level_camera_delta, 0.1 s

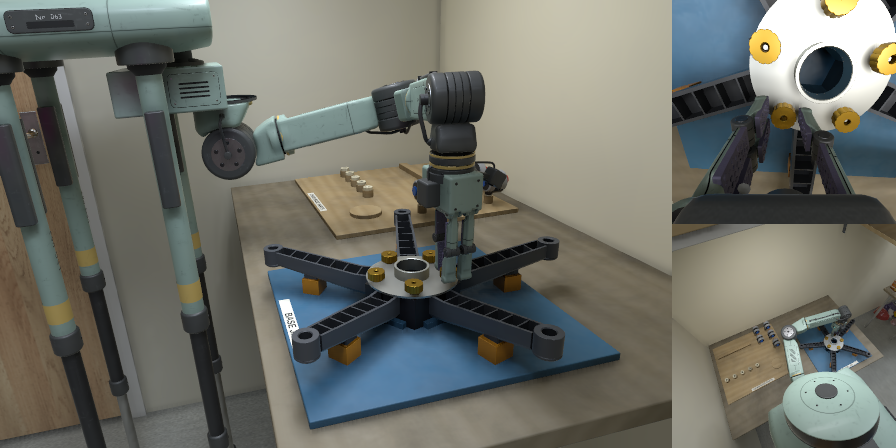R 153 327 682, 0 100 0, -31 0 95, 31. Base. Camera 419, -2 35 94, 100 6 0

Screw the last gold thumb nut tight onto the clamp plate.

R500500500500448500500 B500500500
